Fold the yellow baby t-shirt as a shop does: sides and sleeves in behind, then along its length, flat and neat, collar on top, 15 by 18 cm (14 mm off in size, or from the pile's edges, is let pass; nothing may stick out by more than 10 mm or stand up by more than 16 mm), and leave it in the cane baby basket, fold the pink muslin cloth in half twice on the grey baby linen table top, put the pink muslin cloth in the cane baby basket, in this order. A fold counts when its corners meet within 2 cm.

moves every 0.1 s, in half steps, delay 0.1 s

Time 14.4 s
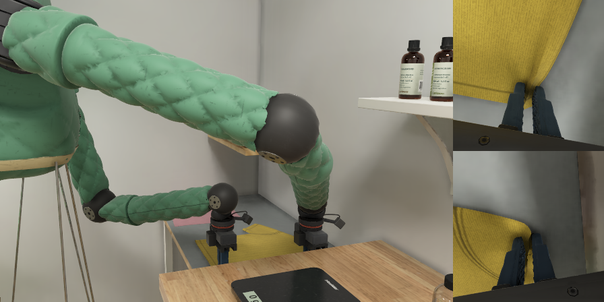C511 R560641520500600500532500405011e522522418 L498641520500600500532500405012e390611582

R493502504500500500497 L495502507500500500497
R494502506 L495504507
R494502506
R492504507 L496504505
L495504507
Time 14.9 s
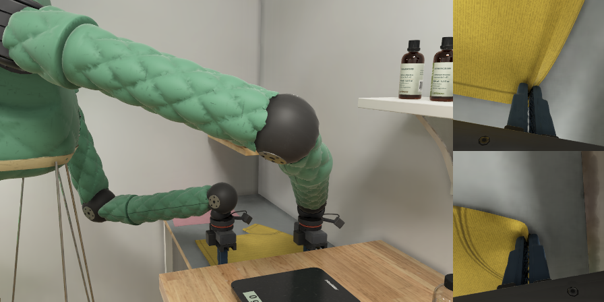C511 R560641521500600500532500405004e522522418 L497641520500600500532500405004e390611582

L494504506500500500490
R495502503
L497502502
hold
L497504502
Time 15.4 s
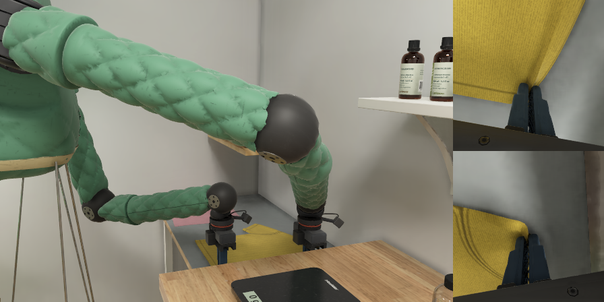C511 R560641522500600500532500405004e522523419 L497641521500600500532500405003e389611583

hold
hold
hold
hold
hold
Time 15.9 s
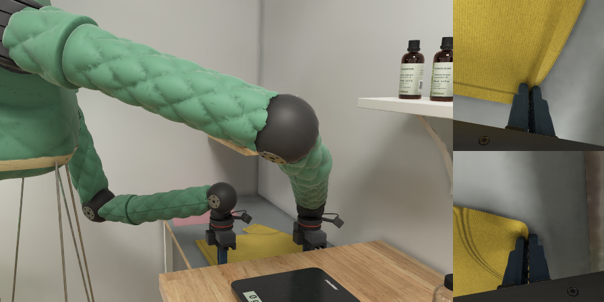C511 R560641522500600500532500405004e522523419 L497641521500600500532500405003e389611583

hold
hold
hold
hold
hold
hold
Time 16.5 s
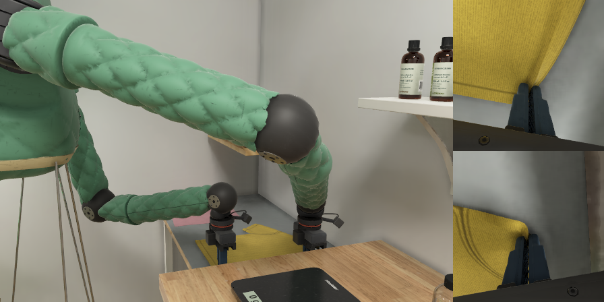C511 R560641522500600500532500405004e522523419 L497641521500600500532500405003e389611583

hold
hold
hold
hold
hold
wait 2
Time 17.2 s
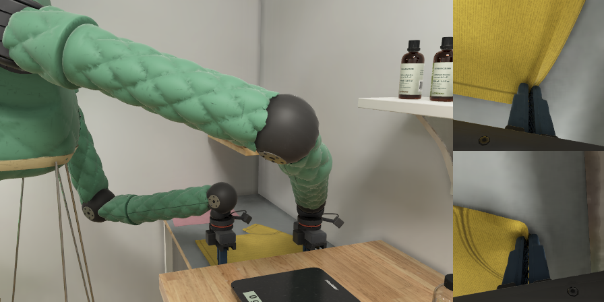C511 R560641522500600500532500405004e522523419 L497641521500600500532500405003e389611583

hold
hold
hold
hold
hold
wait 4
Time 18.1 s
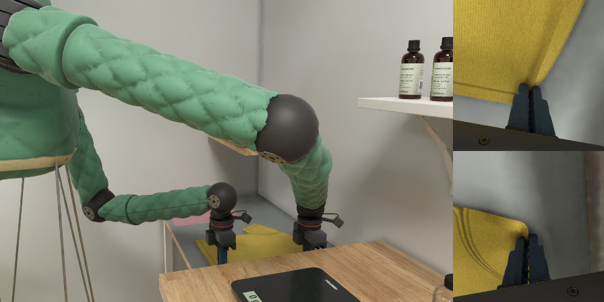C511 R560641522500600500532500405004e522523419 L497641521500600500532500405003e389611583

hold
hold
hold
hold
hold
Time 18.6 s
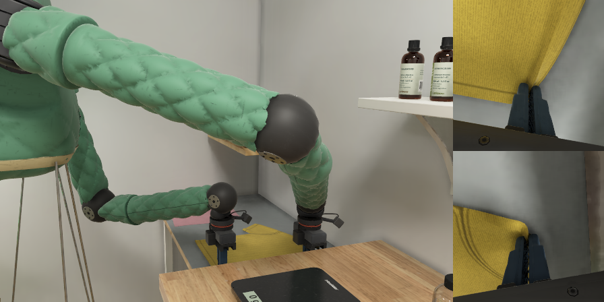C511 R560641522500600500532500405004e522523419 L497641521500600500532500405003e389611583

hold
hold
hold
hold
hold
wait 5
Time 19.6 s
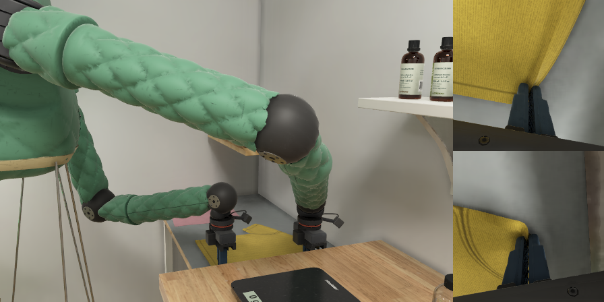C511 R560641522500600500532500405004e522523419 L497641521500600500532500405003e389611583

hold
hold
hold
hold
hold
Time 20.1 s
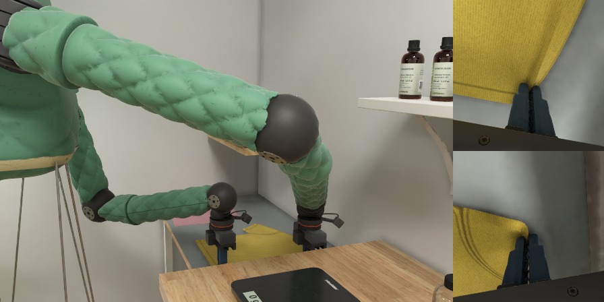C511 R560641522500600500532500405004e522523419 L497641521500600500532500405003e389611583

hold
hold
hold
hold
hold
hold
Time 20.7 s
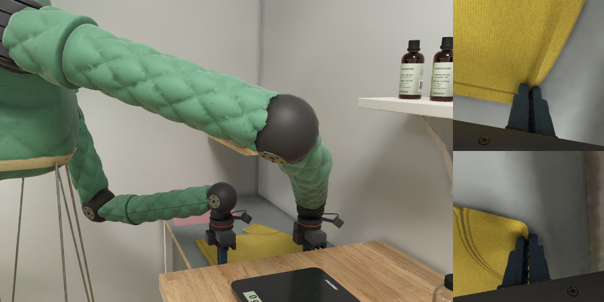C511 R560641522500600500532500405004e522523419 L497641521500600500532500405003e389611583

hold
hold
hold
hold
hold
hold
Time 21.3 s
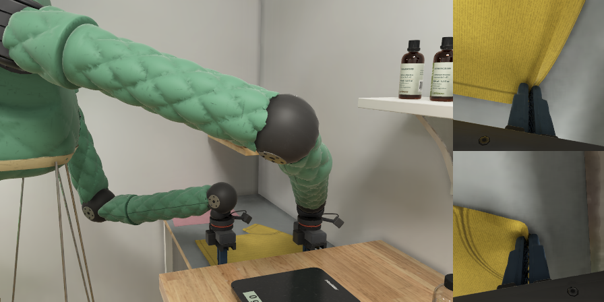C511 R560641522500600500532500405004e522523419 L497641521500600500532500405003e389611583

hold
hold
hold
hold
hold
hold
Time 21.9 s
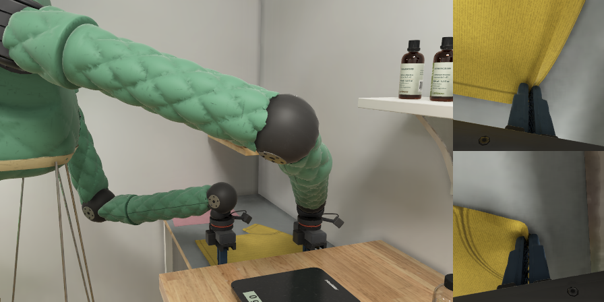C511 R560641522500600500532500405004e522523419 L497641521500600500532500405003e389611583

hold
hold
hold
hold
hold
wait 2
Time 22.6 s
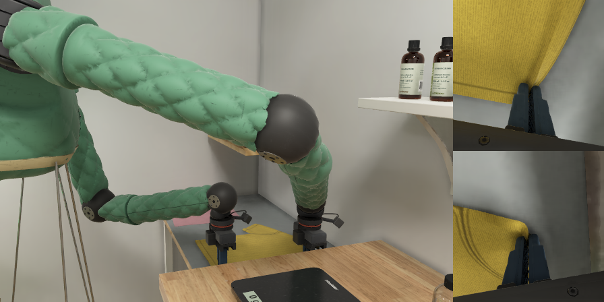C511 R560641522500600500532500405004e522523419 L497641521500600500532500405003e389611583

hold
hold
hold
hold
hold
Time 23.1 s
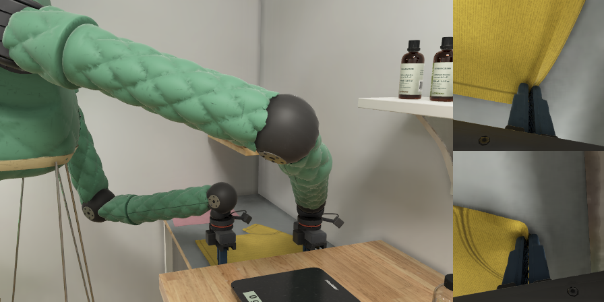C511 R560641522500600500532500405004e522523419 L497641521500600500532500405003e389611583

hold
hold
hold
hold
R493494504498500501500 L497500502497500499500
R492484507 L496498505495500498500
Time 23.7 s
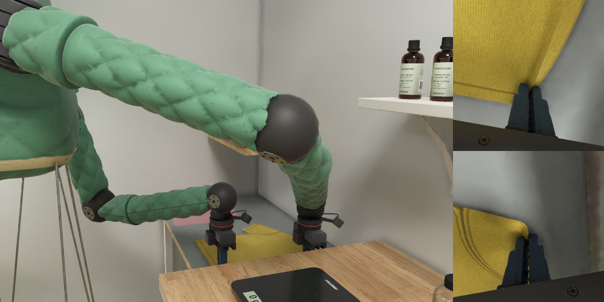C511 R560641522500600500532500405004e522523419 L497641521500600500532500405003e389611583

R492476511 L496496505493500499500
R493470513499500498500 L496494505492500498500
R491466517 L496490505492500498500
R490466519 L496490505491500496500
R489466522 L496488505491500496500
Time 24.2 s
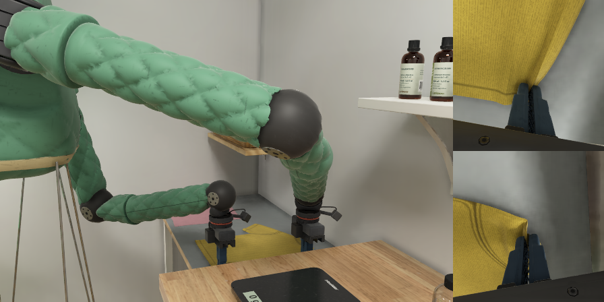C511 R558636524500600499532499405004e523520419 L497640522502600494532494405003e387612583

R490468524498500501500 L496490505491500496500
R490468526497500499500 L497488506489500497500
R489468529497500499500 L495490507488500495500
R486468533497500499500 L495490507488500495500
R486468536497500499500 L496490509488500495500
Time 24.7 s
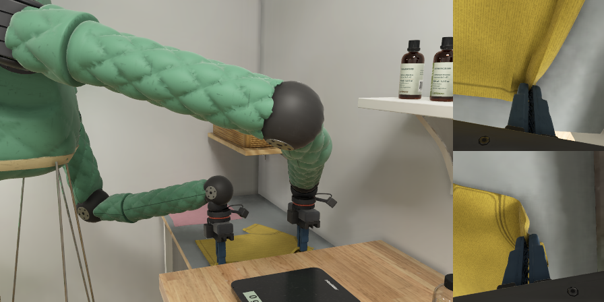C511 R556628531500600498532498405004e525517423 L497638523505599485532485406003e383612585

R483468539496500497500 L496488509486500496500
R482468542495500498500 L492490511486500496500
R483472547495500498500 L492490511488500495500
R481478552495500498500 L495490512488500495500
R479492553495500498500 L495492512485500494500
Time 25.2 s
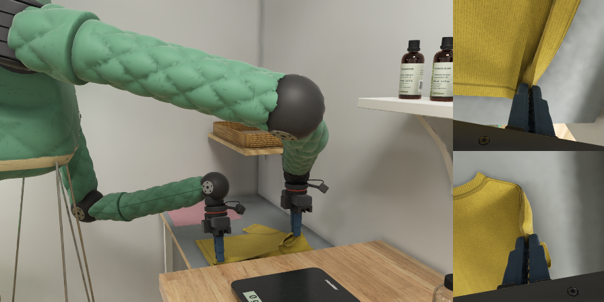C511 R553621541501600495532494405004e527514431 L496636525508596475531473409003e378613587

R479504553494500497500 L495498512485500494500
R481516548494500497500 L492502511486500496500
R482520545494500497500 L494502510488500495500
R483524539494500497500 L496502509488500495500
R484524537494500497500 L495502507488500495500
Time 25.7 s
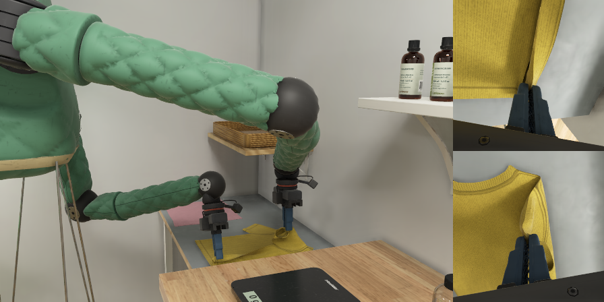C511 R549623553503599489532489406004e527516445 L495635528512592464530462412003e372614588

R487522530494500497500 L495502507488500495500
R487524530494500497500 L494502506488500495500
R489524529494500497500 L496504505488500495500
R489526525492500498500 L497504506489500497500
R489524522492500498500 L497504504489500497500
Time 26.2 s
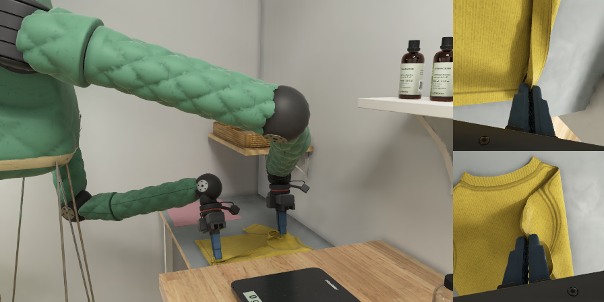C511 R546630562505598483531482407004e526520458 L494637530515588454528452417003e366614589

R492526518494500497500 L497504504491500496500
R494524515495500496500 L497504502491500496500
R493524513494500497500 L497504502494500497500
R494520510494500497500 L497504502495500498500
R494518506 L498502501495500498500
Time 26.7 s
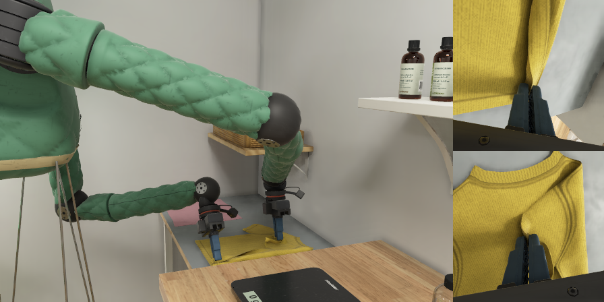C511 R544637567508597477531476408004e523525468 L494638531518583448526445421003e363614589

R497510502497500499500
L499500498
R499498498
hold
hold
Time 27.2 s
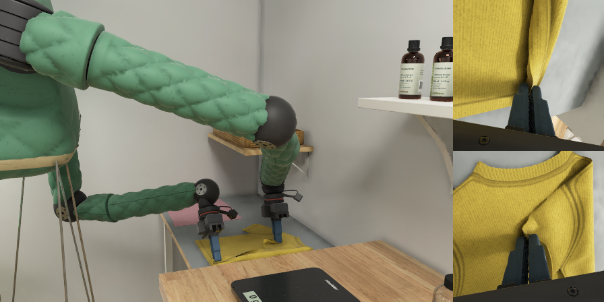C511 R544640568508596475531473409004e522526472 L494639531518582445526443422003e362614589

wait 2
R498498501503500501515 L497498502500500500515
R496498505505500502516 L496496505500500500516
R495498507508500502500 L495496507
R495498507508500502519 L495500507503500501506
R497496506508500502500 L496498509
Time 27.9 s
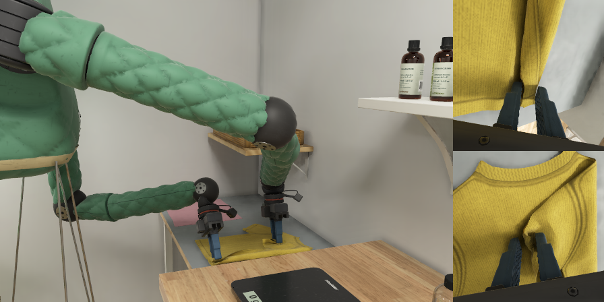C511 R543640569507597478531477408025e522527471 L493638532518582445526442423023e362614590

R495496507508500502504 L496500509503500501505
R496494509509500504500 L496496509503500501500
R496494509511500503500 L493496508503500501500
R497494506511500503500 L493494508504500503500
R496492505511500503500 L494492510505500502500
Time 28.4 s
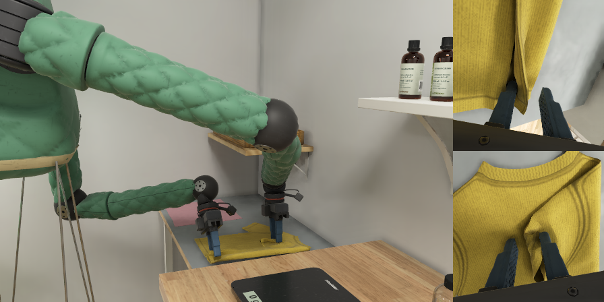C511 R543639571505599486531485406029e522527468 L492637535517583447527444421029e361614592

R496490505511500503500 L496490509505500502500
R494488506511500503506 L494488510508500502505
R494486506511500503500 L494486510509500504500
R497484506512500505503 L493484513511500503500
R497482506514500504500 L494484515514500504497
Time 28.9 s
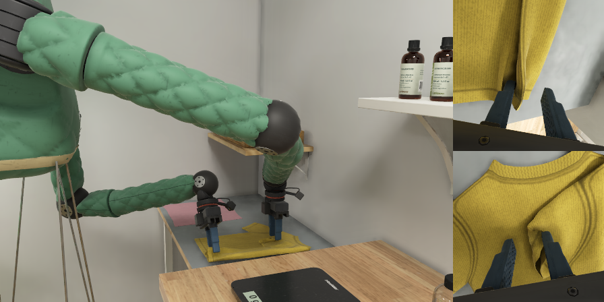C511 R542637573502600495532495405035e523528463 L491635538515587453528450418034e363613594

R496480505514500504500 L494482515514500504500
R494478506514500504500 L493482513514500504500
R497478504512500505500 L493482513515500506500
R497484504509500504500 L495488507
hold
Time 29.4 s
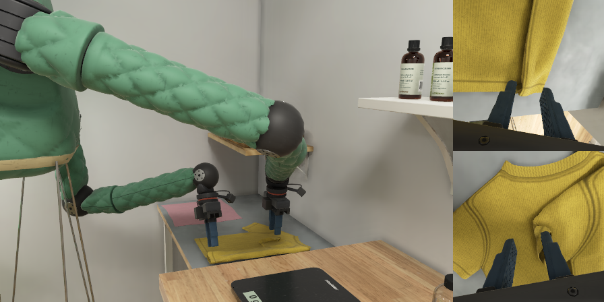C511 R542632575498600507532507405032e523528456 L490631542512592464529462412031e366612598

L497498499
hold
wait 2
R498498497 L499498498
L500498496
hold
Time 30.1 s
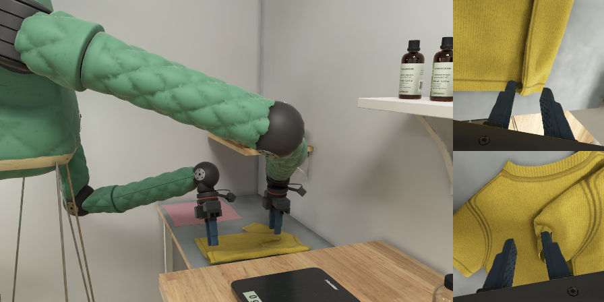C511 R541632575497600508532508405032e523528455 L490631542512593464530462412031e367612598

hold
hold
R493498492503500501500 L497498499
R487498485505500502500
R484500479505500502500
R484500484505500502500
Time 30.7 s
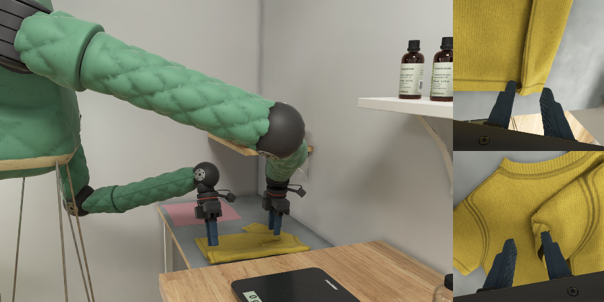C511 R540633573497600509531510406032e523528453 L490631542512592464530462412031e367612598

R485500486
R486502487503500501500
R488502491503500501500
R488504491
R489506492
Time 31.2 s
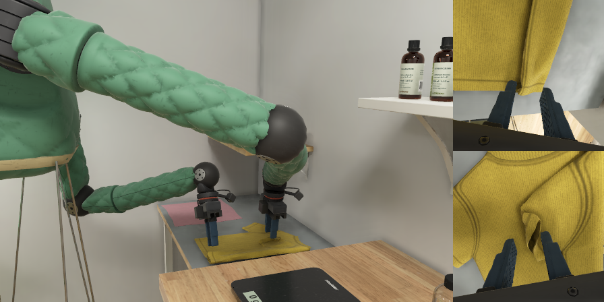C511 R537634570496599513531513406032e523529448 L490631542512593464530462412031e367612598

R488508495
R491510496
R491512496
R493514495
R494510497
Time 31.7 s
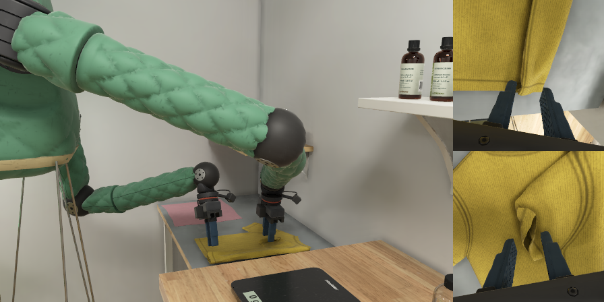C511 R535637569496599513531514406032e522531447 L490631542512593464530462412031e367612598

R496506500
R497502502
R499500503
R501498506
R503498510
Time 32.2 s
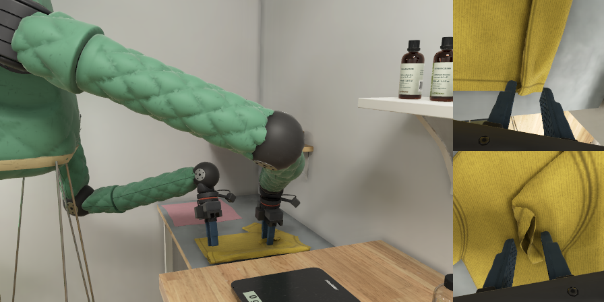C511 R535639569496599513531514406032e522532447 L490631542512593464530462412031e367612598

R505498513
R506496515
R505496518
R504496516
R504498516
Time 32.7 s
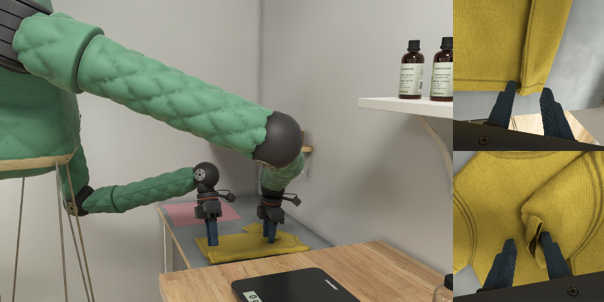C511 R536639572496599513531514406032e522533451 L490631542512593464530462412031e367612598

R503496517
R501496518
R502496515
R502498515
R499498519
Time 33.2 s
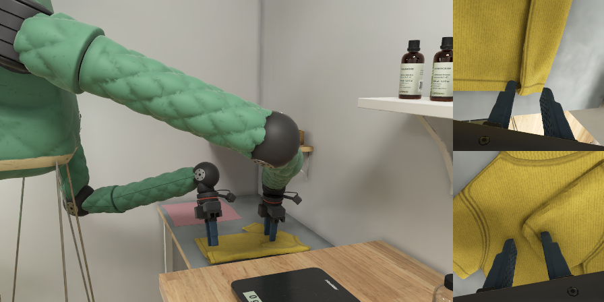C511 R537639577496599513531513406032e521533455 L490631542512593464530462412031e367612598

R497496520
R499496519
R500496516
R499498514
R496496514
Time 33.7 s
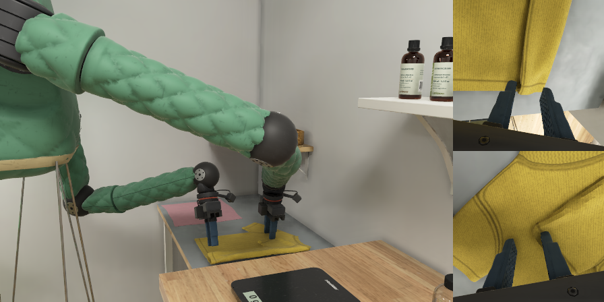C511 R538639581496599513531513406032e521534460 L490631542512592464530462412031e367612598

R496494509503500501500
R495490507505500502500
R496484505508500502500
R496480505509500504500
R497476504511500503500
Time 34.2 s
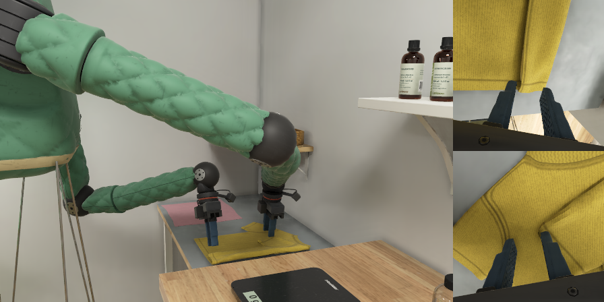C511 R537637584495599516531517406032e521534460 L490631542512592464530462412031e367612598

R496476505511500503500
R497482502508500502500
hold
hold
hold
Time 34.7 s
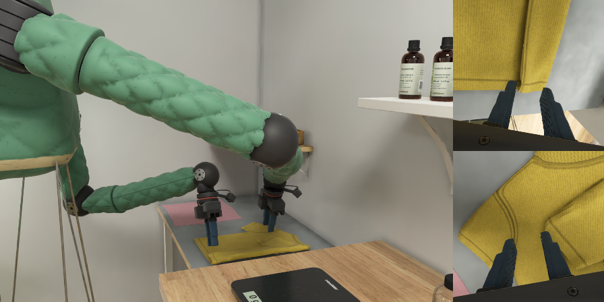C511 R537633585492597523531524408032e521534456 L490631542512592464530462412031e367612598

R497498502503496494500 L497496506503500498500
R496498505507494487500e501496506 L493494516507498496500
R493496508509492483500 L491494521509498495500
R494494510510492481503 L489494522509498495500
R492496511511490478500 L489494525510498494500
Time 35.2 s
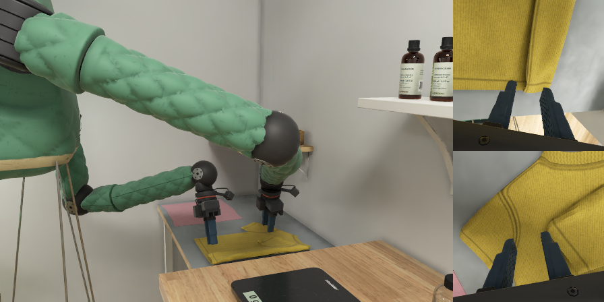C511 R537634587498596526536525410032e522533456 L489630544514593467530465411031e365611600

R495496512511488478500 L490492526511496491500
R494496515511488478495 L489494529511496491500
R494496515511488475494 L487496530512496493500
R491498517511488475500 L487496530512496493500
R491496517511488475500 L487496530514496492500
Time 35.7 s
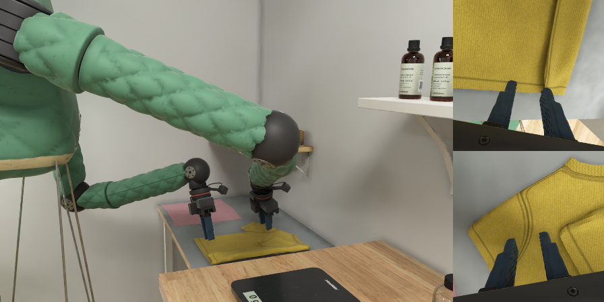C511 R535633590514592536550525417029e521533454 L487629552521595477530471409031e360610605

R490496519510486476500 L488496532514498492500
R490498519508486477500 L490496531514498492503
R491498521507486480500 L488496532514498492500
R491498521506486483503 L487498530514498492496
R490496524505486484500 L488498527512498493500
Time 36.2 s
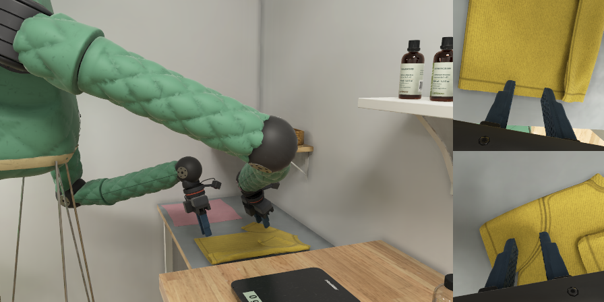C511 R534633595527585545564519425029e520536455 L484629560528595489531480407034e355608611

R489498522504488486495 L490500526512498493495
R490498524502488487500 L491500526512498493500
R493498525502488487500 L491502526512500493500
R494498526500488488500 L493504525512500493500
R496498525500490488500 L492506523511500496500
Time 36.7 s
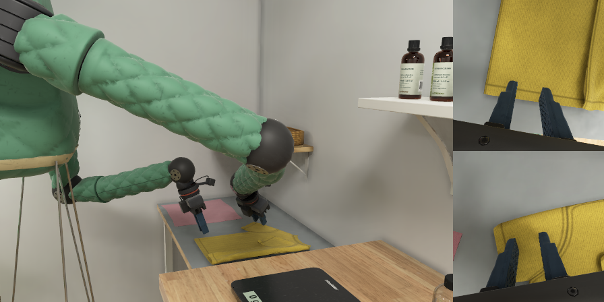C511 R532634602532580551574512434027e519538459 L482630568534594499531488406029e350606615

R494498526499490489500 L495506519511498496500
R496500521500492491503 L495506519509498495503
R497498523498492492500 L495506516509500495500
R496498521499492494500 L495506516507500496500
R496496521499492494500 L498506513507500496497
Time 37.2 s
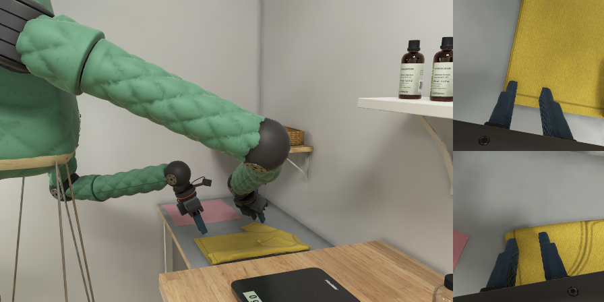C511 R531634609534578553580505440027e518538466 L481632573538592508531495405030e346604619

R496500518497494495495 L497506511507500496500
R496498518495496496500 L498504508508500498500
R496498514496496497500 L498504508
hold
R497498499 L498500501502500499500
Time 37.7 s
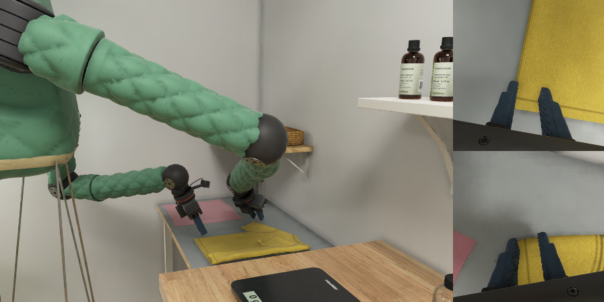C511 R530634614535578552583500444025e518536472 L481634577540591513531500405027e345603620

hold
hold
hold
hold
R499500498 L499500498
R499504498 L501504497
